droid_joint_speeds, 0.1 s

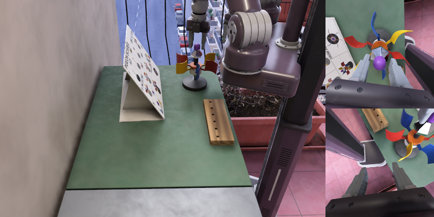R joints 59 15 45 115 23 37 4, 182 -291 204, -5 53 -85, 100 9 0, 58. L joints -55 47 3 96 0 33 148, 314 -173 213, 0 0 -100, -100 -6 0, 46. Torso joints 836. Base. Camera -23 1008 781, 32 -73 -61, -92 -39 -1

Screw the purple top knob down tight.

[0.00, 0.00, 0.00, 0.00, 0.00, 0.00, 0.00, 0.38, -0.01, 0.01, 0.00, -0.01, 0.00, 0.02, 0.01, 0.75, 0.000, 0.000, 0.000, 0.00]
